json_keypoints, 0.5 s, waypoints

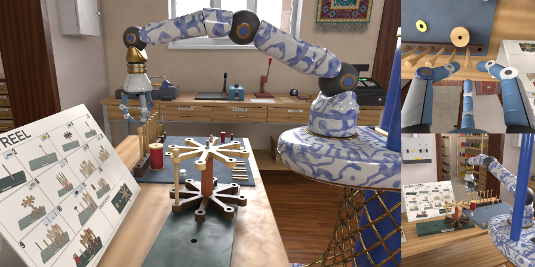R 686 26 192, 1 0 -100, 46 89 0, 35, tips 0 -26 147, 22 13 146, -22 13 146. Base. Camera 419 904 405, 7 -96 -28, -100 -7 0
{"arm": {"points": [684.9, 25.8, 311.7, 673.0, 1.5, 191.6, 698.4, 50.5, 191.8], "thumb": [0.0, -25.5, 146.6], "index": [22.4, 12.8, 146.5], "middle": [-22.1, 12.7, 146.4]}, "base": [0.0, 0.0, 0.000]}

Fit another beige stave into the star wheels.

{"arm": {"points": [686.1, 26.4, 282.0, 678.1, 9.5, 161.9, 695.9, 43.6, 162.1], "thumb": [0.0, -15.5, 146.6], "index": [15.1, 9.0, 146.5], "middle": [-14.9, 8.9, 146.4]}, "base": [0.1, 0.0, 0.000]}
